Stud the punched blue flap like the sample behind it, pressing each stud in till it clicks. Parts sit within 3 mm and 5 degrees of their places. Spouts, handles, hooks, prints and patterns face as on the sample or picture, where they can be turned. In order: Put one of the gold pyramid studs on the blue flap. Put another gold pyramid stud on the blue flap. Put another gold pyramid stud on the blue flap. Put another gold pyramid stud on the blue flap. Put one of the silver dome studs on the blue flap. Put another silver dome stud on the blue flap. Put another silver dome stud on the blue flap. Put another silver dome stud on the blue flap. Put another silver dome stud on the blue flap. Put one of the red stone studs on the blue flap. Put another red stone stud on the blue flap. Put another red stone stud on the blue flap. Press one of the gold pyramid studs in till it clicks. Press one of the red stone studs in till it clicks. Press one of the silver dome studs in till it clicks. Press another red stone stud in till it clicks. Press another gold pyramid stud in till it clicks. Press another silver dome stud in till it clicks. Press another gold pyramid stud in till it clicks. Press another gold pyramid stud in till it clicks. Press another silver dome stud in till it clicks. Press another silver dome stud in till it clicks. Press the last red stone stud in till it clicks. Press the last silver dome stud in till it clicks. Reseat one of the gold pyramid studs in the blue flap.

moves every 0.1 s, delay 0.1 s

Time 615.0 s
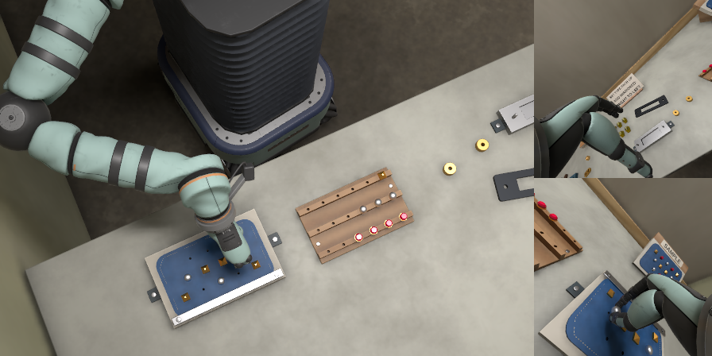C576 R487804292500600500540500408003t513527604i514548606m506538553e406748334 L606741379500600500445500584081t513510603i518411604m503410605e617723465

hold
hold
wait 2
R501499502
Rt503511497i501489496
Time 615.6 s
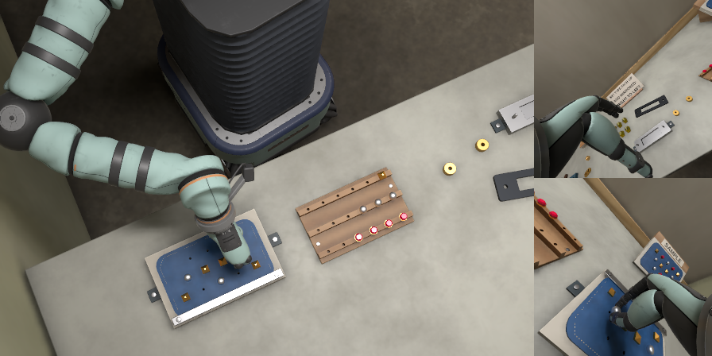C576 R487804292500600500540500408003t513527604i514548606m506538553e406748334 L606741379500600500445500584081t513510603i518411604m503410605e617723465

R500498501
hold
hold
R500500500
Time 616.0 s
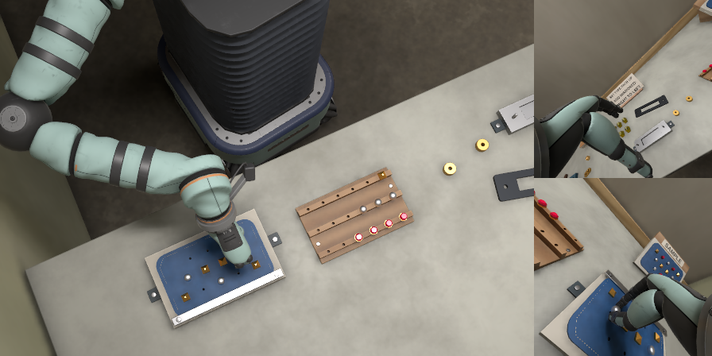C576 R487804292500600500540500408003t515527605i513548606m506538553e406748334 L606741379500600500445500584081t513510603i518411604m503410605e617723465

R500501500
R500502500
R500503501
R499503501
